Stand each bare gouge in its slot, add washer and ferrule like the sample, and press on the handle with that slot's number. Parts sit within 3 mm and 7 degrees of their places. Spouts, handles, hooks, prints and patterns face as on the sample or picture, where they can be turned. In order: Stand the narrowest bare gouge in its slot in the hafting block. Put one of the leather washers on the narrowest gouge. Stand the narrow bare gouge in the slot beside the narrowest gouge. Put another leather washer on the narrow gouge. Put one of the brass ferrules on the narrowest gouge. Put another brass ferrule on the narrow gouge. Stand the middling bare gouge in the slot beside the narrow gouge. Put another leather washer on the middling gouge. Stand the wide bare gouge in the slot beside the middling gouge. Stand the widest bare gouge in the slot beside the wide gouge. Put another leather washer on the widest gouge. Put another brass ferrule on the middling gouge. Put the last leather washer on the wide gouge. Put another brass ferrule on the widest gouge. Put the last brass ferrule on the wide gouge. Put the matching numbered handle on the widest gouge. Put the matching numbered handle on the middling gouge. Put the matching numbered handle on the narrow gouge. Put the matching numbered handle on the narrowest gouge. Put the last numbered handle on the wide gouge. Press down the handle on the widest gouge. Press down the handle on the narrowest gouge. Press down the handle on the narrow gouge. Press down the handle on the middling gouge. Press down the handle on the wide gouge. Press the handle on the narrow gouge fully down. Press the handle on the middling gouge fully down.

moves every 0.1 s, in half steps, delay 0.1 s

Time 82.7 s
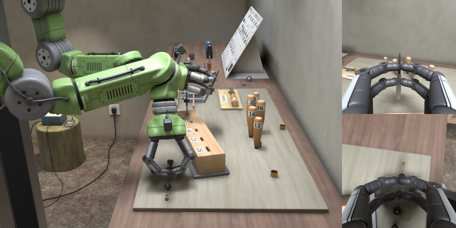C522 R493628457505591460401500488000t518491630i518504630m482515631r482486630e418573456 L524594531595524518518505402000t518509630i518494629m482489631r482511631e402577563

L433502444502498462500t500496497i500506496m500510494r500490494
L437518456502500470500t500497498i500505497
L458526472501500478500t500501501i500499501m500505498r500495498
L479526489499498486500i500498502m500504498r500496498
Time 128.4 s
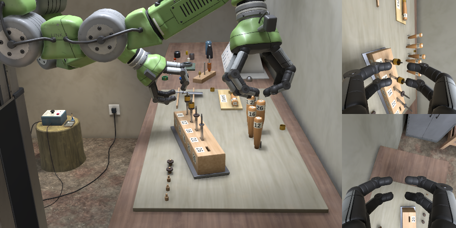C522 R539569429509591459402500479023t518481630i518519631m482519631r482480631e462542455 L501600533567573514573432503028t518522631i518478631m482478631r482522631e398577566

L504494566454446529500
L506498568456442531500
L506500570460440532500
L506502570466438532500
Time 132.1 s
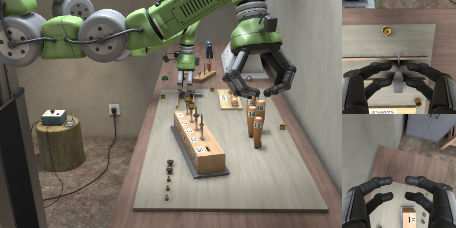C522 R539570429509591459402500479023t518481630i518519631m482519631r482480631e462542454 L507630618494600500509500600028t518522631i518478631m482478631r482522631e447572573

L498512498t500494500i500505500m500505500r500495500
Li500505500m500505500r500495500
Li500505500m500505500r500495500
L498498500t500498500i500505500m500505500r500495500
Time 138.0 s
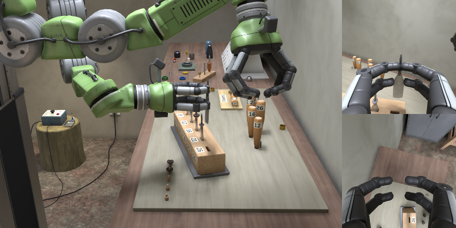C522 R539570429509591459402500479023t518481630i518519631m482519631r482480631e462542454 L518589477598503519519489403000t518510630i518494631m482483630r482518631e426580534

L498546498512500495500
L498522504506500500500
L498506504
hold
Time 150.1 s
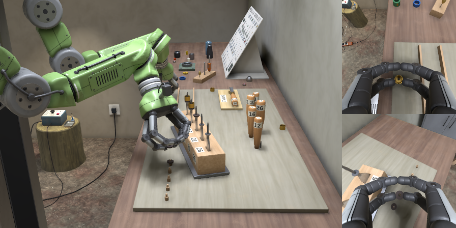C522 R496610470533577445414501449000t518491631i518504631m482515630r482486631e416570457 L485627617503585553600500494000t518509630i518496630m482486630r482514631e414580551

R535420542498508500500
R543438554498508500500 L498500500
R548460559
R541478552500504500500t500501499
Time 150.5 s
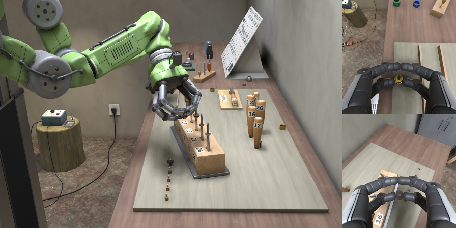C522 R503598479530576443411500454000t518492630i518505630m482515630r482486631e425565465 L485627617503585553600500494000t518509630i518496630m482486630r482514631e414580551

R528490536 Li500502498
R513496519
R502498506 Lt500499499
hold
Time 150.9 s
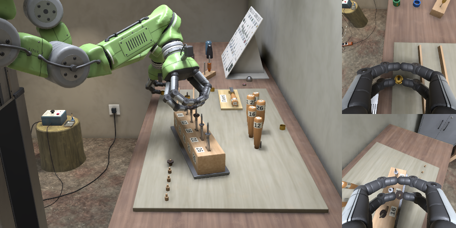C522 R509596486529576442411500455000t518491630i518504630m482515630r482486631e433561472 L485628617503585553600500494000t518509630i518496630m482486630r482514631e414580551

hold
hold
hold
R505500488
R515500475
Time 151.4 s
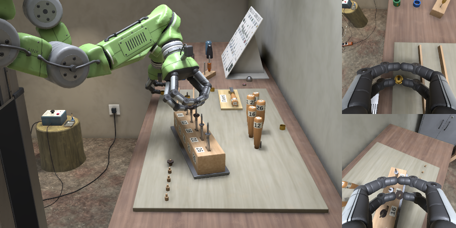C522 R509596486529576443411500455000t518491630i518504630m482515630r482486631e433562472 L485627617503585553600500494000t518509630i518496630m482486630r482514631e414581551

R525502454
R535502442
R539504440
R533506448
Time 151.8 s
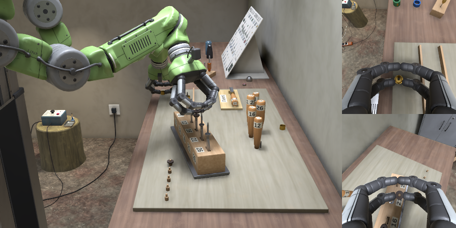C522 R514596478529577443411500455000t518491630i518504630m482515630r482486631e434563470 L485627617503585553600500494000t518509630i518496630m482486630r482514631e414580551

R518510469
R505514488
R500514498
R498514498
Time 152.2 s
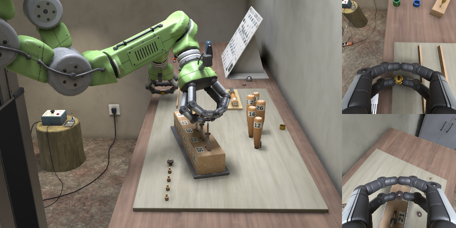C522 R519599471529577443411500455000t518491630i518504630m482515630r482486631e436565468 L485627617503585553600500494000t518509630i518496630m482486630r482514631e414580551

R498516498
R498520498
R498522500
R498522500
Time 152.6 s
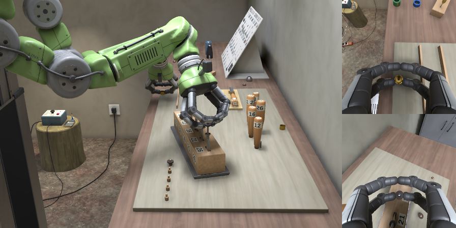C522 R519603471529576442411500455000t518491630i518504630m482515630r482486631e435566468 L485627617503585553600500494000t518509630i518496630m482486630r482514631e414580551

R498522498
R498518498
R496510498
hold
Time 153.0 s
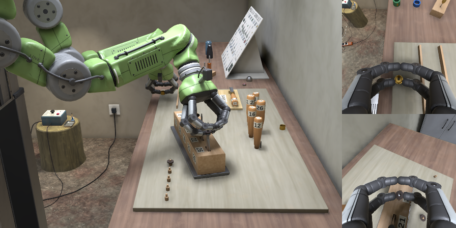C522 R519607471529576442411500455000t518491630i518504630m482515630r482486631e435568468 L485627617503585553600500494000t518509630i518496630m482486630r482514631e414580551

hold
hold
Rt500500499i500499499m500498499r500502499 L502488492
Rt500495500i500506500m500500499r500499499 L505474480500502500500i500503499
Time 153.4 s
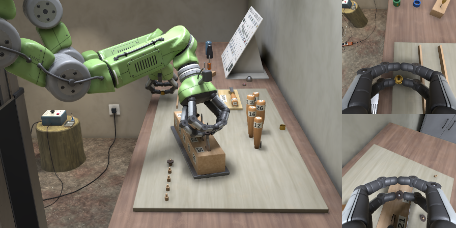C522 R519607471529576443411500455000t518491630i518505630m482515630r482486631e435568468 L485627617503585553600500494000t518509630i518496630m482486630r482514631e414580551

R498496498t500490501i500513501m500503500r500496500 L511460457500506500500
Rt500489501i500515501m500504500r500495500 L520454433498510500500
R498486498t500493500m500504500 L527452414498514500500
R498476498t500497500 L530452404498516500500
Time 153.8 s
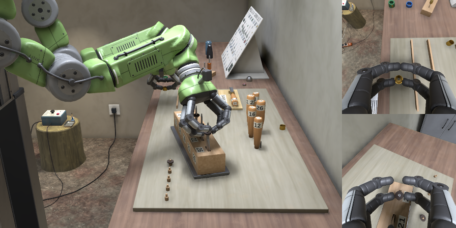C522 R519606471529576443411500455021t518480631i518518631m482518630r482481631e435567468 L490618605507585552599500488000t518509630i518496630m482486630r482514631e412579551

R498462498500498500500i500502500m500501500 L530456400498518500500
R496456496502494500500 L530458400498520500500
R485448487502488502500t500501500 L532460400498520502500
R471448476502482502500 L532460400498522502500
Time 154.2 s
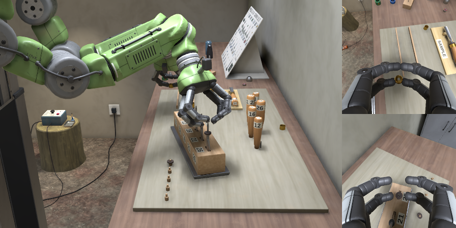C522 R519599470531577444412500452024t518480631i518520631m482519630r482480631e435566467 L496610587513585551597500476000t518509630i518496630m482486630r482514631e413577552

R456464461502474502500 L532462400498522500500e528494500
R443484449500468502500 L530462398498524498500e534496496
R439502444500466502500 L532464398498524500500
R439512446500464500500 L532464398500522500500
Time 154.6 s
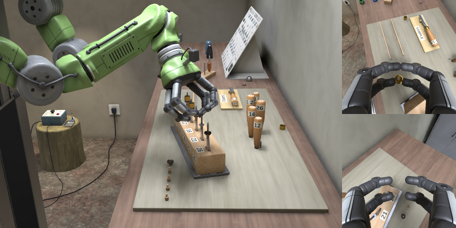C522 R508593461542578454426500433023t518481631i518520631m482519630r482480631e417567457 L503602564521586547591500459000t518509630i518496630m482486630r482514631e420575552

R441522445498464498500 L534466398500522500500
R441528447498466498500 L532470398500522500500
R441530447498468498500 L532472398500520498500
R443530451498472498500e391496482 L532474398500516498500
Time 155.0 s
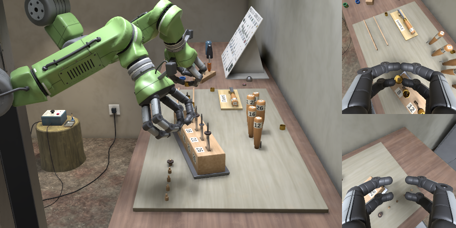C522 R497598450553578465445500417023t518481631i518520631m482519630r482480631e393568447 L511596542528585545584500446000t518509630i518496630m482486630r482514631e430572547

R454524463498482498500 L530478404500514498500
R469516476498490498500 L529486414498512500500
R485506487 L520498439498508500500
R496502496 L512510463498506500500
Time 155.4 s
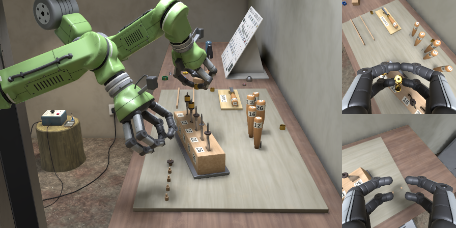C522 R490602445557577470453500412023t518481631i518520631m482519630r482480631e381567447 L516593525532585542580500440000t518509630i518496630m482486630r482514631e437569540

R500500502500500500500 L505510486
hold
hold
L496498502i500502498
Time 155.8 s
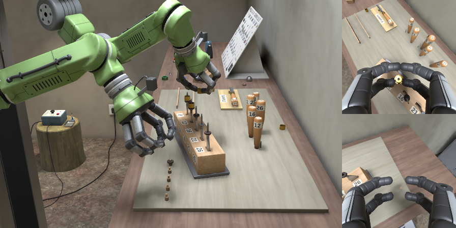C522 R490602445557577470453500412023t518481631i518520631m482519630r482480631e380567447 L518594522532585542579500438000t518509630i518496630m482486630r482514631e439569538

hold
Li500502499
Li500502499
Re496484500 L498500494e498488498
L493500480e500486494
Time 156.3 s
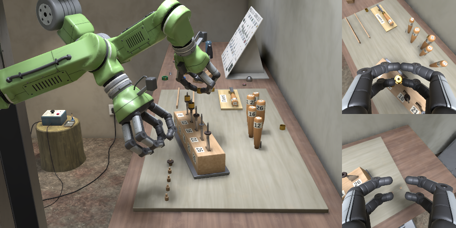C522 R490602445557577470453500412023t518481631i518520631m482519630r482480631e380566447 L517594522533585541579500438000t518509630i518496630m482486630r482514631e439569538

L488500461e503490484
L482504439
L484506437
L489510451
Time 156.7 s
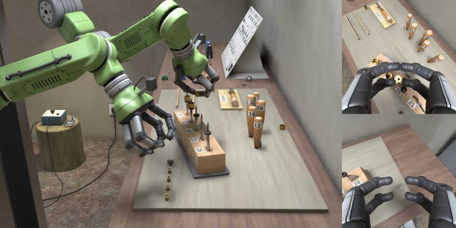C522 R490602445557577470453500412023t518481631i518520631m482519630r482480631e380565447 L515595513533585542579500438000t518509630i518496630m482486630r482514631e440567533

L492514474
L495514490
L498516500
L498516502
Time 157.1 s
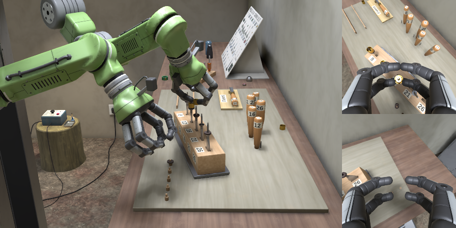C522 R490602444557577470453500412023t518481631i518520631m482519630r482480631e380565447 L514598507533585542579500438000t518509630i518496630m482486630r482514631e440568532

L498518504
L498522502
L498524502
L498522500
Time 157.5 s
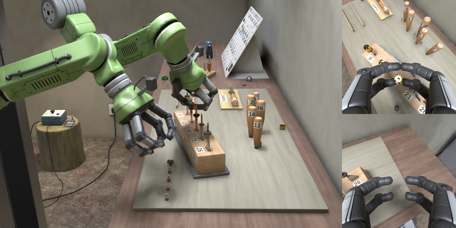C522 R490602445557577470453500412023t518481631i518520631m482519630r482480631e380565447 L514602508532585542579500438000t518509630i518496630m482486630r482514631e440569532

L500514500
hold
L498500502
hold
